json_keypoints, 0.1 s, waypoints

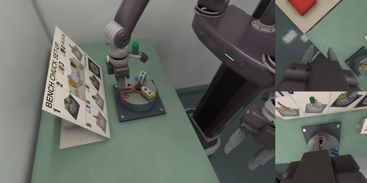R 516 -60 128, 0 0 -100, -9 -100 0, 11. L 337 348 229, 31 17 -94, 49 -87 1, 48. Base. Camera 633 372 624, -26 -58 -77, -93 37 4
{"right": {"points": [515.5, -60.3, 247.8, 517.0, -44.3, 127.9, 514.2, -75.1, 127.7]}, "left": {"points": [300.0, 328.0, 341.9, 353.4, 318.5, 229.6, 320.0, 377.5, 229.2]}, "base": [0.0, 0.0, 0.000]}

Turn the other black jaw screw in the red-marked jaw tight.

{"right": {"points": [515.4, -59.8, 247.8, 515.8, -49.1, 127.8, 515.1, -69.1, 127.7]}, "left": {"points": [300.3, 327.5, 342.2, 353.2, 317.9, 229.7, 320.1, 377.2, 229.5]}, "base": [-0.8, 0.1, 0.000]}
